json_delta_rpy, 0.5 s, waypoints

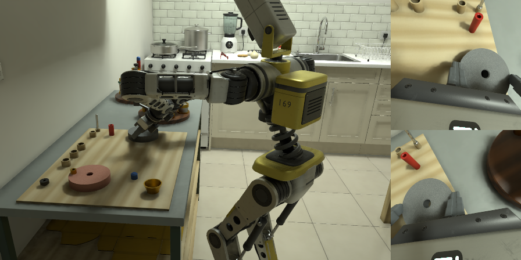R 547 171 42, 61 27 -74, 41 -91 0, 0. L 486 304 41, 59 29 -75, 43 -90 -1, 0. Base. Camera -598 1010 575, 66 -65 -37, -69 -72 2

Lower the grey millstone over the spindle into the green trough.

{"right": {"position": {"x": -1.8, "y": 4.5, "z": 86.0}, "rotation": {"roll": 0.6, "pitch": 0.1, "yaw": 0.5}}, "left": {"position": {"x": 2.7, "y": -4.6, "z": 86.4}, "rotation": {"roll": -0.5, "pitch": -0.4, "yaw": -0.8}}, "base": {"forward": 0.1, "left": 0.0, "turn_left": 0.0}}
